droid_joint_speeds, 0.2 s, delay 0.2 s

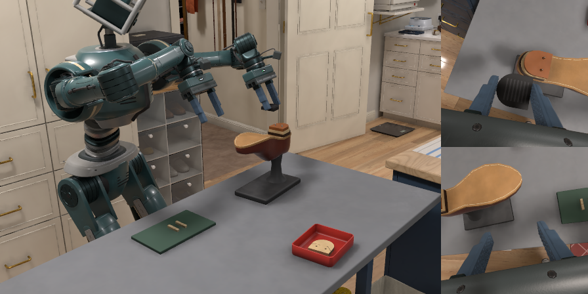R joints 105 24 -84 117 -102 100 101, 428 -50 254, 50 -7 -86, -17 -99 -2, 67. L joints 90 43 -72 107 -108 91 52, 528 163 244, 47 -6 -88, -15 -99 -1, 48. Torso joints 413. Base. Camera 1161 -1303 687, -46 82 -34, 88 48 -3

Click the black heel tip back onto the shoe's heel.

[0.09, 0.06, -0.05, 0.08, 0.07, -0.05, 0.03, 0.40, 0.00, -0.09, -0.03, -0.02, -0.04, 0.01, 0.06, 0.65, 0.000, 0.000, 0.000, 0.00]
